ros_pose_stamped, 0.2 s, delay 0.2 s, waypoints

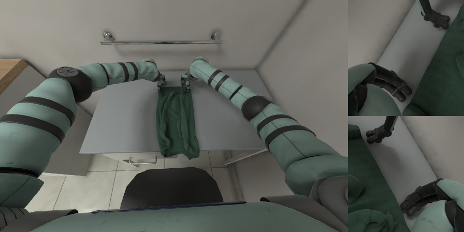R 645 -104 211, -12 -3 -99, 93 34 -12, 46, tips 13 10 104, 18 69 105, 4 68 105. L 650 43 211, -8 4 -100, -93 34 9, 40, tips 13 -13 104, 18 -66 105, 3 -66 105. Base. Head -3 52. Camera 139 -4 733, 51 -3 -86, -5 -100 1
right_pose: {position: {x: 0.6453, y: -0.1036, z: 0.2114}, orientation: {x: -0.573, y: -0.817, z: 0.048, w: 0.038}}
right_gripper: {position: 0.0458}
right_thumb: {thumb_x: 0.0127, thumb_y: 0.0100, thumb_z: 0.1043}
right_index: {index_x: 0.0178, index_y: 0.0685, index_z: 0.1052}
right_middle: {middle_x: 0.0039, middle_y: 0.0683, middle_z: 0.1054}
left_pose: {position: {x: 0.6504, y: 0.0431, z: 0.2109}, orientation: {x: 0.572, y: -0.819, z: -0.038, w: 0.023}}
left_gripper: {position: 0.0395}
left_thumb: {thumb_x: 0.0128, thumb_y: -0.0134, thumb_z: 0.1045}
left_index: {index_x: 0.0177, index_y: -0.0655, index_z: 0.1049}
left_middle: {middle_x: 0.0034, middle_y: -0.0656, middle_z: 0.1053}
base: {forward: 0.0000, left: 0.0000, turn_left: 0.000}
head: {pan: -0.052, tilt: 0.900}

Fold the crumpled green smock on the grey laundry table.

right_pose: {position: {x: 0.6458, y: -0.1037, z: 0.2055}, orientation: {x: -0.574, y: -0.817, z: 0.047, w: 0.036}}
right_gripper: {position: 0.0460}
right_thumb: {thumb_x: 0.0128, thumb_y: 0.0096, thumb_z: 0.1043}
right_index: {index_x: 0.0178, index_y: 0.0691, index_z: 0.1052}
right_middle: {middle_x: 0.0029, middle_y: 0.0692, middle_z: 0.1052}
left_pose: {position: {x: 0.6502, y: 0.0429, z: 0.2050}, orientation: {x: 0.572, y: -0.819, z: -0.038, w: 0.023}}
left_gripper: {position: 0.0397}
left_thumb: {thumb_x: 0.0129, thumb_y: -0.0132, thumb_z: 0.1045}
left_index: {index_x: 0.0176, index_y: -0.0657, index_z: 0.1049}
left_middle: {middle_x: 0.0034, middle_y: -0.0653, middle_z: 0.1052}
